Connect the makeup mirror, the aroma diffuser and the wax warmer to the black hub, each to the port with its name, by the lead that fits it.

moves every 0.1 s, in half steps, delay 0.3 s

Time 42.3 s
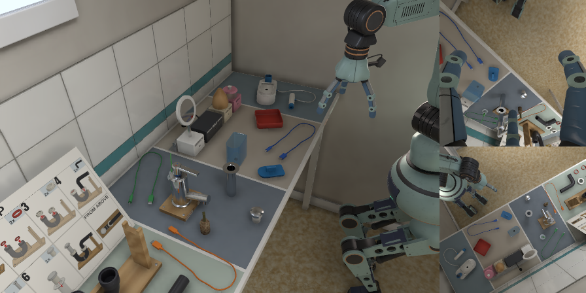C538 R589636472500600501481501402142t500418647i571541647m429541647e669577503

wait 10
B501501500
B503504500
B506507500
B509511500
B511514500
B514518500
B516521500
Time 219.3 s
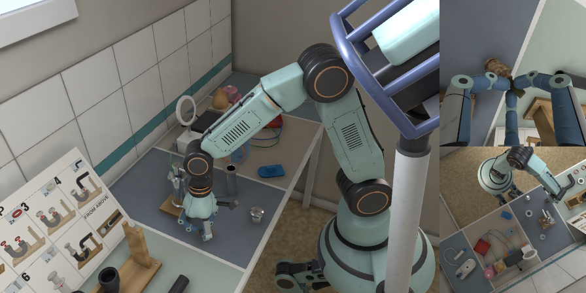C538 R484699408494598482439482423010t500487630i512504632m487505631e556584424

R510498518470504517500
R510500518470504517500
R509500520473504516500
R509500515479502515500
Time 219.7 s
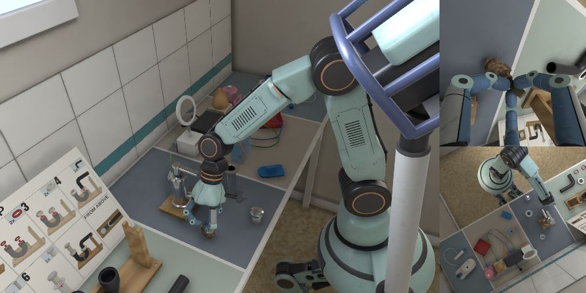C538 R486698411480590461440458432010t500487630i512504632m487505631e561583427

R505500510484502511500
R501500506
hold
R500500500500500500500
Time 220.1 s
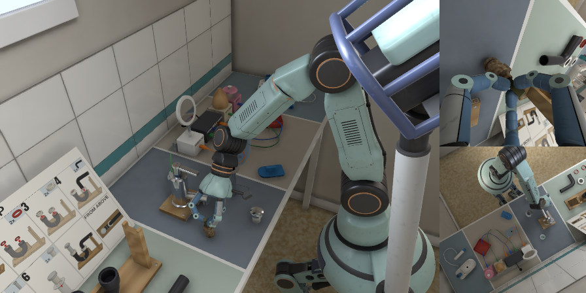C538 R488698414471580448444441442010t500487630i512504632m487505631e561583429

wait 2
R502502501496500502500
R504504505492500505500
R505506508490500508500
R503506507490500508500
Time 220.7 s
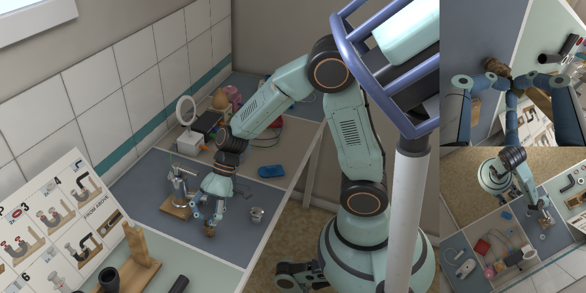C538 R488698414470579447444440443010t500487630i512504632m487505631e560583429

R502506504
R502506501
R500508500
R500508500
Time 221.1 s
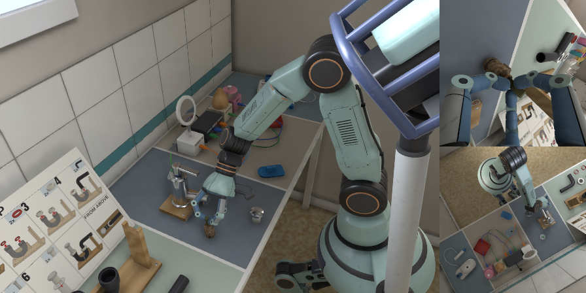C538 R488699415467574441447434447010t500487630i512504632m487505631e558584431

R500498500
hold
hold
hold
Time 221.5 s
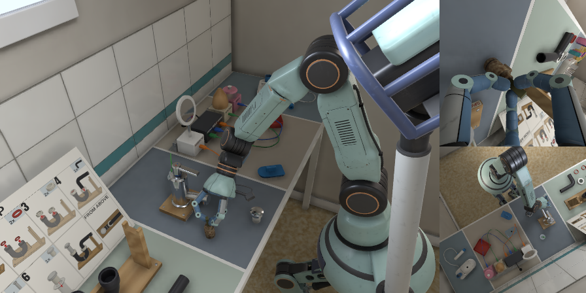C538 R489700415466574441447434447010t500487630i512504632m488505630e558584431

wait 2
Ri496499498m503499499
Ri499500500m501500500
Rt500498500i502501500m498501500
Rt500495500i504502500m496502500
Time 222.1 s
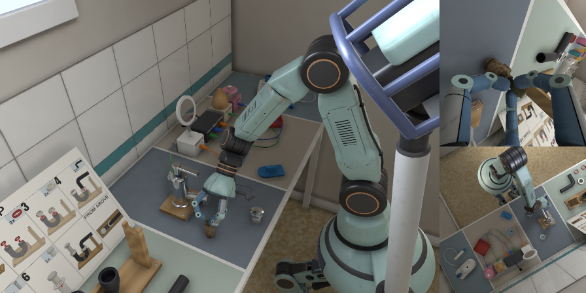C538 R489699415467574441447434447010t500487630i512504632m488505630e558584431

Rt500489502i512508500m490507501
Rt500488503i512509500m490507502
Rt500490504i509508500m492506502
Rt500494502i504505500m496504501
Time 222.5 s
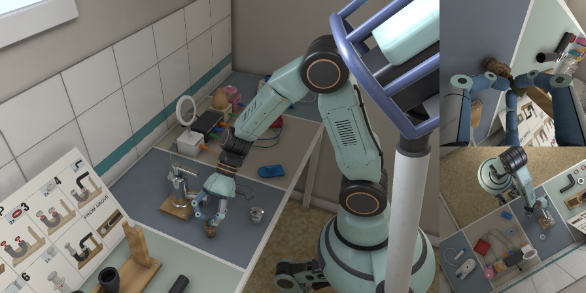C538 R489699415467574441447434447016t500484630i514505632m485506630e558584431

Rt500497500i501502500
Rt500499499
hold
hold
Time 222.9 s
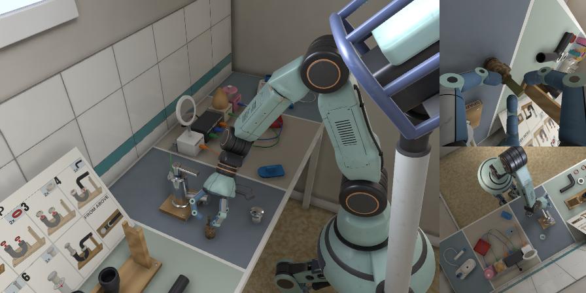C538 R489699415467574441447434447040t500472633i525514633m476513632e558584431

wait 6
R497500501
hold
hold
hold
R500494500
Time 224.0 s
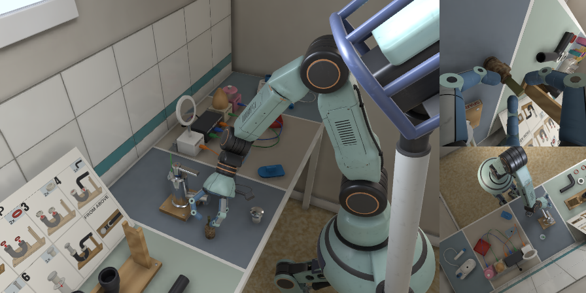C538 R488699415467574441447434447040t500472632i525514633m476514632e557585431

R500486500
R502476501
R503468499
R503456499
R506450499501500498500t500496501i504503501m495503501
